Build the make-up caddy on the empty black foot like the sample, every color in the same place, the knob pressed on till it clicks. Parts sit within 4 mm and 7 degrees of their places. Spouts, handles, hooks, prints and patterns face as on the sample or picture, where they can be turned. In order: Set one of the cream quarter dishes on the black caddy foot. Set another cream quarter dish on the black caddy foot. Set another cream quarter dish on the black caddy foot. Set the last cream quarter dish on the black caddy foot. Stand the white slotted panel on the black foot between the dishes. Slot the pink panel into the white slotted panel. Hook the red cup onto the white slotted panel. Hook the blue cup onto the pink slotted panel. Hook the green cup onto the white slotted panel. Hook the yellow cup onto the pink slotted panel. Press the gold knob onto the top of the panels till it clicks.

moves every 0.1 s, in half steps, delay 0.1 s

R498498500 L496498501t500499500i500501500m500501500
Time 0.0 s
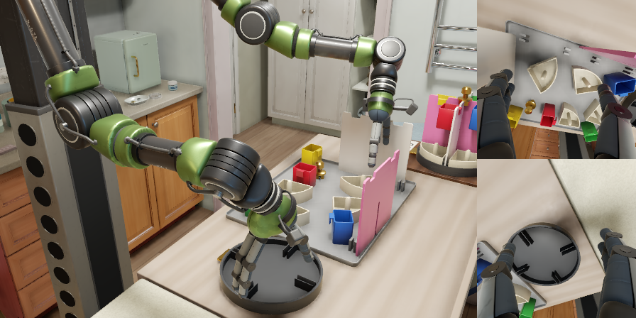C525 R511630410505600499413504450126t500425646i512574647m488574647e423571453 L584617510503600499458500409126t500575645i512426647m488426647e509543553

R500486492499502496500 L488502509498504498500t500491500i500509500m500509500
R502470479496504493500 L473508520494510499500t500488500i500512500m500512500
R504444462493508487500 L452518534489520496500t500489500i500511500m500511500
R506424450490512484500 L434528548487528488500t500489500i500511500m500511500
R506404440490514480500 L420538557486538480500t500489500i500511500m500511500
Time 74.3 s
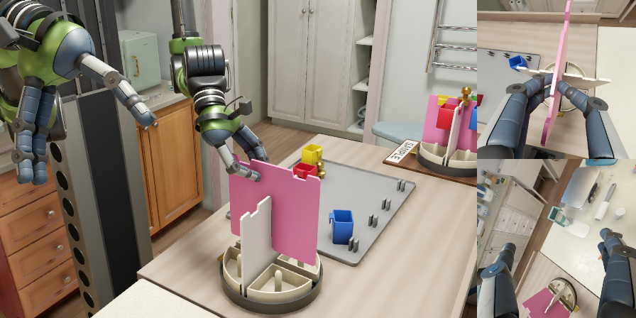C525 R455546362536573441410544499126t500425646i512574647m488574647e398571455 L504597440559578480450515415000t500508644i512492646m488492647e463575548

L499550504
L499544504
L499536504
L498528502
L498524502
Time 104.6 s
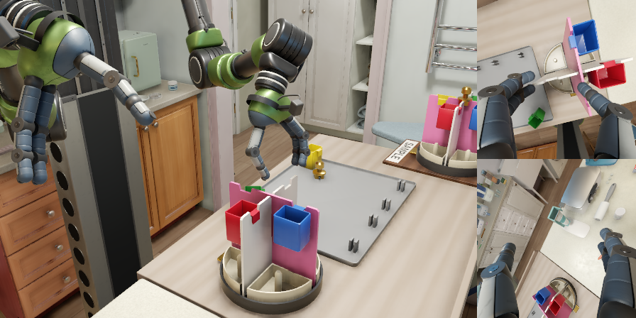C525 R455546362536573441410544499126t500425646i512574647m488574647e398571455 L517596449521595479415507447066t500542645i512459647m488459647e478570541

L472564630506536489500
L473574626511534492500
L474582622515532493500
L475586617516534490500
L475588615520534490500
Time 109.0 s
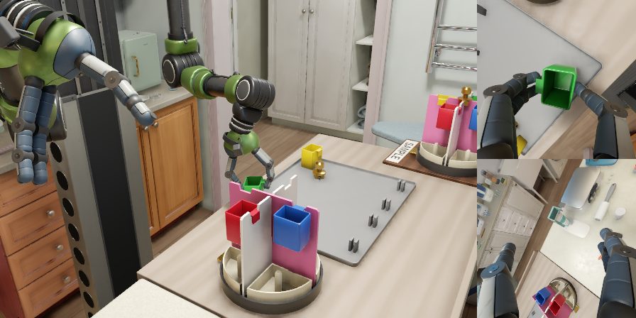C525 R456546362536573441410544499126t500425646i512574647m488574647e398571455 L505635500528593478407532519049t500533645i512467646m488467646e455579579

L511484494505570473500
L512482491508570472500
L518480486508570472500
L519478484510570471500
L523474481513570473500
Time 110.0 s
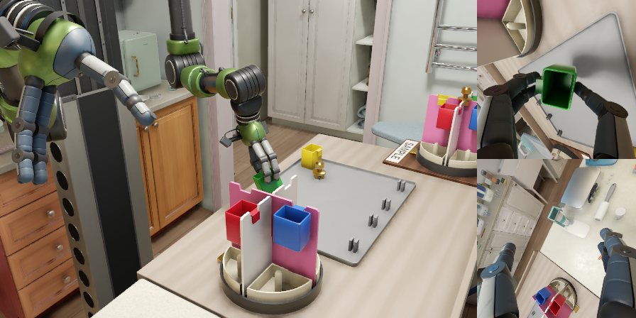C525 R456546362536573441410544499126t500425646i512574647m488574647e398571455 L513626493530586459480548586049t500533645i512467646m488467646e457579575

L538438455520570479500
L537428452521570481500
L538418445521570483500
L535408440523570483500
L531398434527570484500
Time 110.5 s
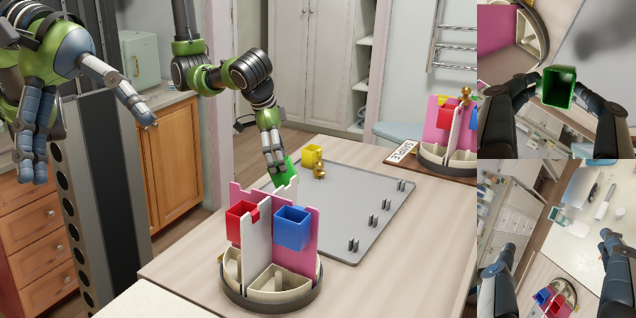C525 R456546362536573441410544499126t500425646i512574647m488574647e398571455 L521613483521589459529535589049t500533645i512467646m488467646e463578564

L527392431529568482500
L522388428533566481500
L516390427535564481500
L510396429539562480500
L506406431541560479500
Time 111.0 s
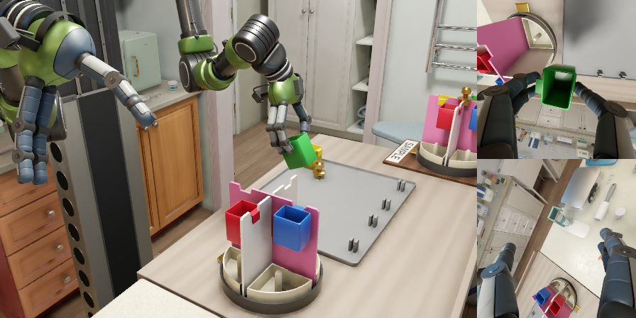C525 R456546362536573441410544499126t500425646i512574647m488574647e398571455 L526593469515594469570512570049t500533645i512467646m488467646e471573545

L503418434543560481500
L501432436543560483500
L498448441547560488500
L499466445545560493500
L500484451545560499500
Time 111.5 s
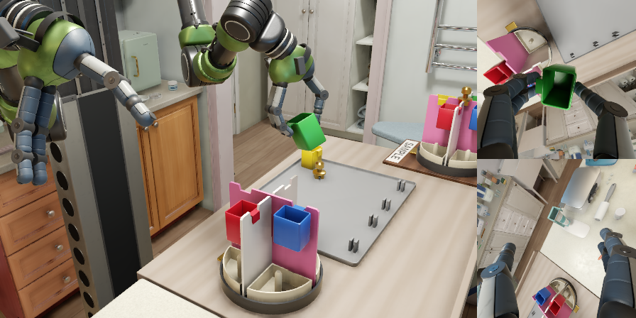C525 R455546362536573441410544499126t500425646i512574647m488574647e398571455 L527577456518598492593486534049t500533645i512467646m488467646e474564527

L499502455542560506500
L500520461540560514500
L501536467537560523500
L503552473531560530500
L504568479526558537500
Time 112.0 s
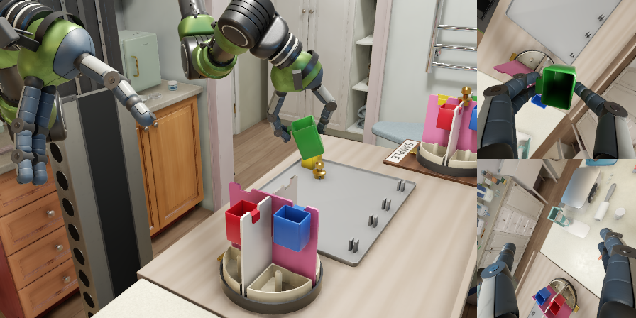C525 R455546362536573441410544499126t500425646i512574647m488574647e398571455 L527577447515598513599485493049t500533645i512467646m488467646e476556517

L503580485519556543500
L502588491512552547500
L503586495505542544500
L502576500501530536500
L500558502499518525500
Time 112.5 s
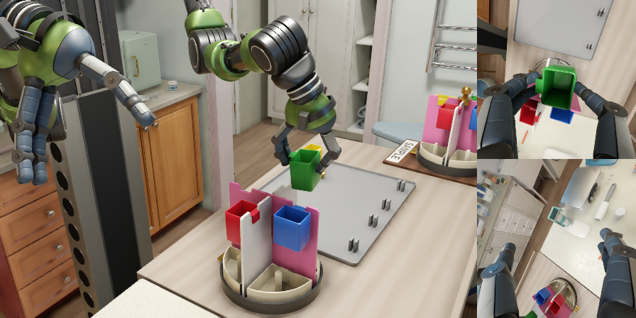C525 R456546362536573441410544499126t500425646i512574647m488574647e398571455 L527594443494596527586518453049t500533645i512467646m488467646e482553515

hold
hold
L499502504
hold
hold
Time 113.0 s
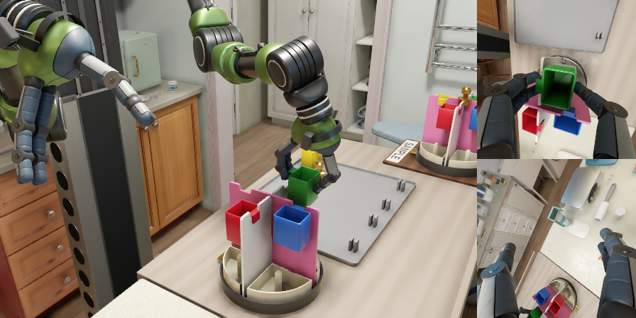C525 R455546362536573441410544499126t500425646i512574647m488574647e398571455 L527601443486595528580527447049t500533645i512467646m488467646e485552515

hold
hold
L501498504500502500500
hold
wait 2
L491498506493500493500
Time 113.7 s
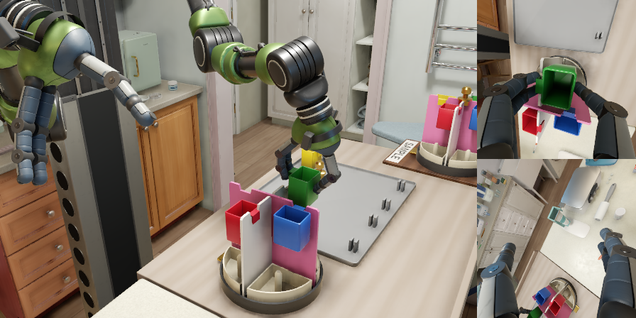C525 R455546362536573441410544499126t500425646i512574647m488574647e398571455 L527601443486595528580527446049t500533645i512467646m488467646e485552515

L484498510489500488500
L480500512487500486500
L484504511489500488500
L489508508
L495514505
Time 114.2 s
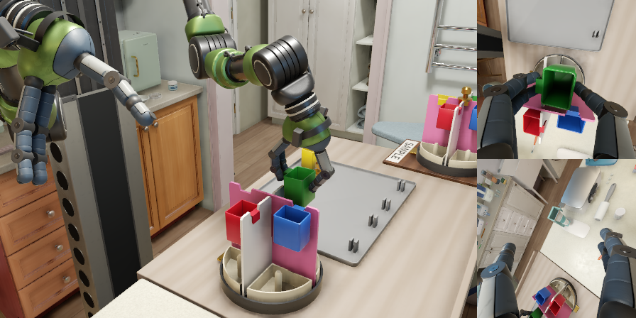C525 R455546362536573441410544499126t500425646i512574647m488574647e398571455 L525602444493597522581519444049t500533645i512467646m488467646e481557520

L496516503
L499520504500500498500
L499522504500500500500
L499522504
L499524504501500504500
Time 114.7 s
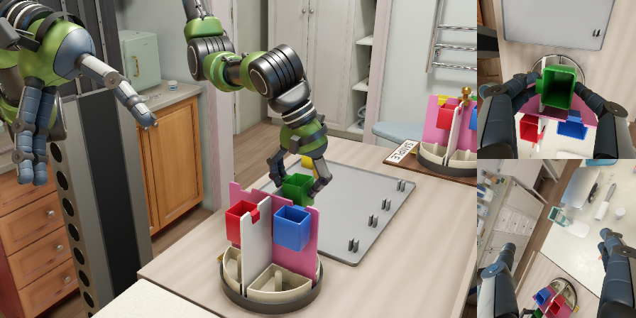C525 R456546362536573441410544499126t500425646i512574647m488574647e398571455 L524606444494598521581517444049t500533645i512467646m488467646e480559522

L501522504503498504500
L500520502503498505500
L500514502503500504500
L500508502
hold
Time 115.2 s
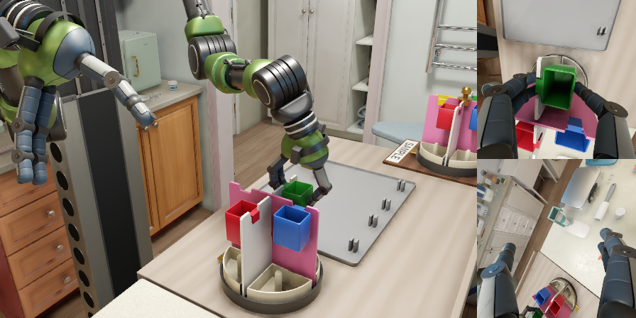C525 R455546362536573441410544499126t500425646i512574647m488574647e398571455 L524610444491597523581520445049t500533645i512467646m488467646e481558521

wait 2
Lt500492498i500506499m500506499
Lt500499500i500501500m500501500
Lt500502500i500499500m500498500
Lt500503500i500497500m500497500
Lt500503500i500496500m500496500
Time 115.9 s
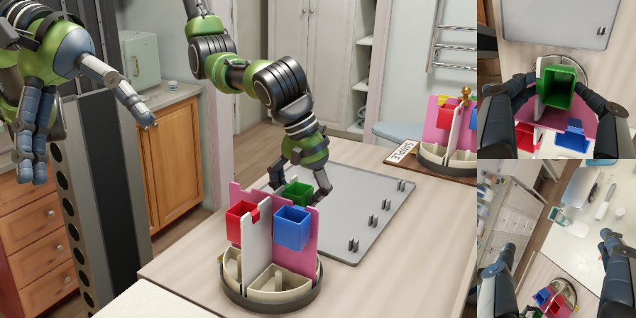C525 R455546362536573441410544499126t500425646i512574647m488574647e398571455 L524610444492597523581520445052t500535645i512465647m488466647e481558521

Lt500507500i500492500m500493500
Li500494500
Lt500505500
hold
hold
Lm500499500
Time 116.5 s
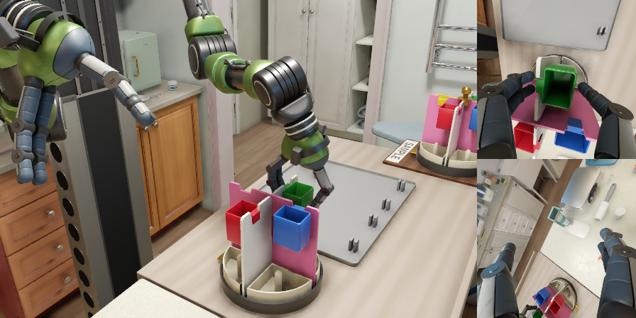C525 R455546362536573441410544499126t500425646i512574647m488574647e398571455 L524610444492597523581520445067t500543645i512458646m488458647e481558521

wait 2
L499478504t500501500i500499500m500499500
L499458506500498500500
L504444518502490491500
L509442535506478480500
L517450562508464470500
L524460587509454463500
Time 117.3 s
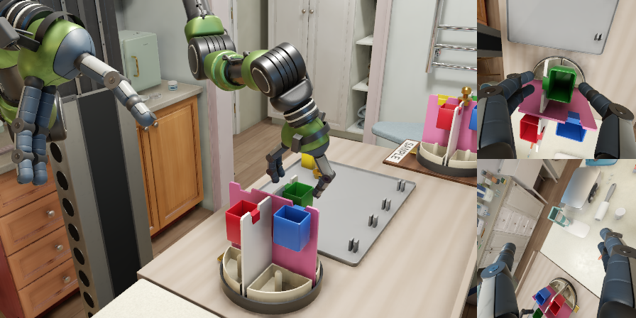C525 R456546362536573441410544499126t500425646i512574647m488574647e398571455 L525603446494597524584518449068t500543645i512458646m488458646e480558521

L529474610509448463500
L534484626507446464500
L536498635506450468500
L537508639503454473500
L535518640501460477500
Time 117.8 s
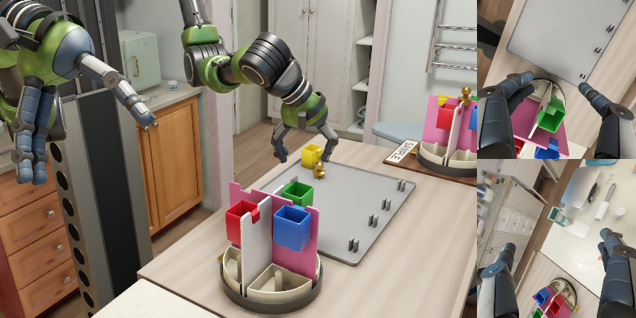C525 R455546362536573441410544499126t500425646i512574647m488574647e398571455 L531598466508595529598497480068t500544645i512458646m488458646e476566531

L533526638498464480500
L530534637496468480500
L528538637494470481500
L528542635492472481500
L526544636492470481500
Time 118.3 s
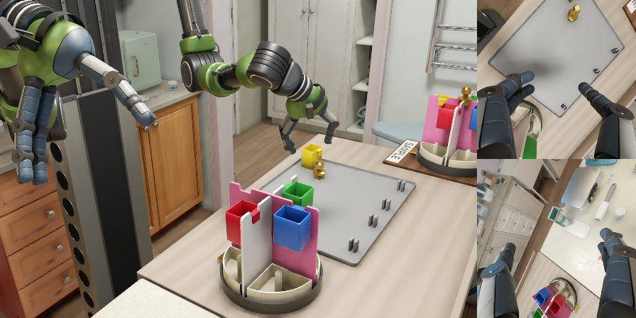C525 R455546362536573441410544499126t500425646i512574647m488574647e398571455 L538604493515594530598483506068t500544645i512458646m488458646e472574549

L524548634490470482500
L524548634488466480500
L522550634485464479500
L522548634483462479500
L522548634481462479500
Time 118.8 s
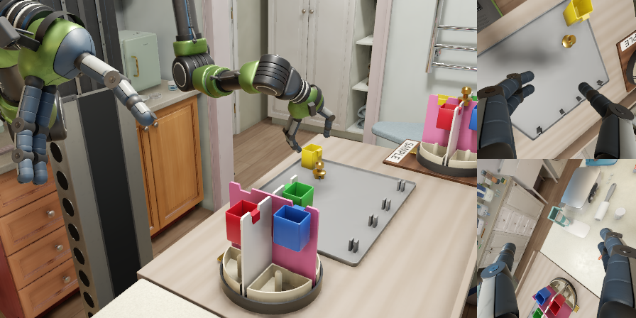C525 R456546362536573441410544499126t500425646i512574647m488574647e398571455 L543613520521594526592472529068t500544645i512458646m488458646e463578568

L522548634479460480500
L520548635478460482500
L520548635476460484500
L518546629475464489500
L517542621476468491500
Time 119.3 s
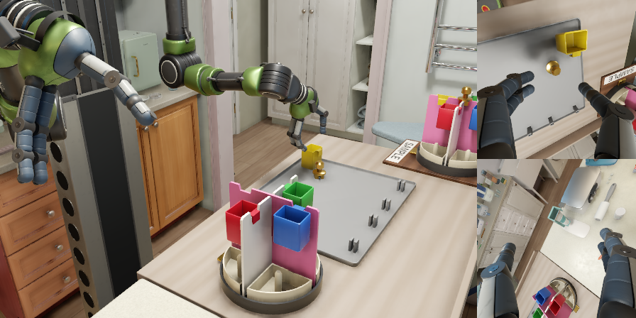C525 R456546362536573441410544499126t500425646i512574647m488574647e398571455 L548623546527595519576468556068t500544645i512458646m488458646e452579579

L513536603478474494500
L511528583481480496500
L507518554
hold
hold
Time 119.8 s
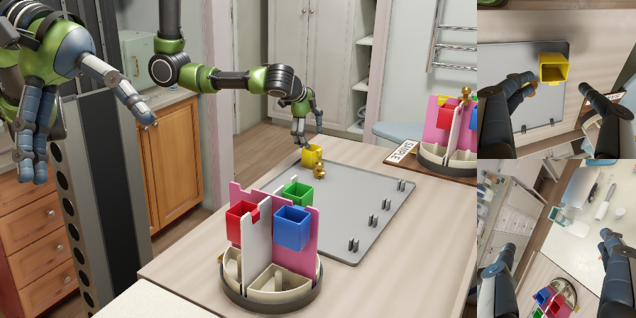C525 R456546362536573441410544499126t500425646i512574647m488574647e398571455 L551630565528596509563475573068t500544645i512458646m488458646e445578580

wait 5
L498500500
hold
hold
hold
L498514502
L498532502500498502500
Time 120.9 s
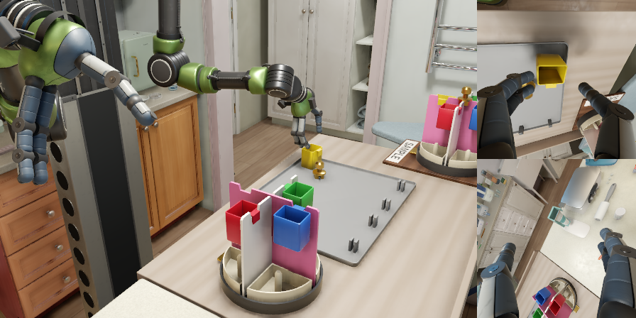C525 R456546362536573441410544499126t500425646i512574647m488574647e398571455 L551631566528596509563475574068t500544645i512458646m488458646e444578580

L499548504
L500556502
L498552502500500500500
L498544502
L498528502
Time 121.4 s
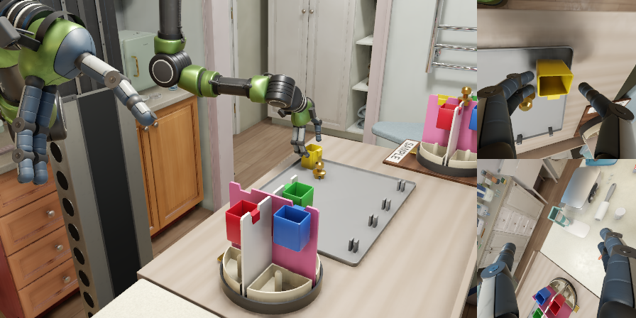C525 R456546362536573441410544499126t500425646i512574647m488574647e398571455 L551639567527596510562475574068t500544645i512458646m488458646e446578580

hold
hold
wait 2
Lt500495500i500505500m500505500
hold
Lt500495500i500505500m500505500
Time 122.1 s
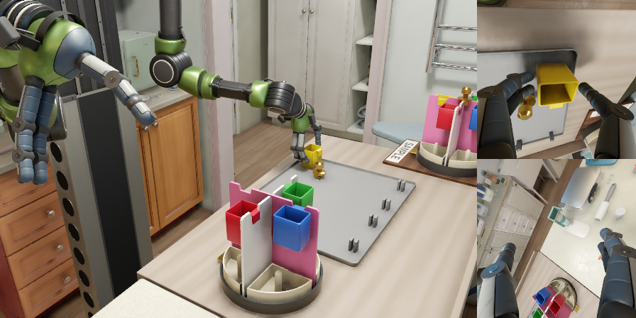C525 R456546362536573441410544499126t500425646i512574647m488574647e398571455 L551643567527596509563475574067t500543645i512458646m488458647e446578580

Lt500495500i500505500m500505500
Lt500495500i500505500m500505500
Lt500495500i500505500m500505500
Lt500498500i500502500m500502500
Lt500492499i500506499m500506499
Lt500486497i500510498m500510498
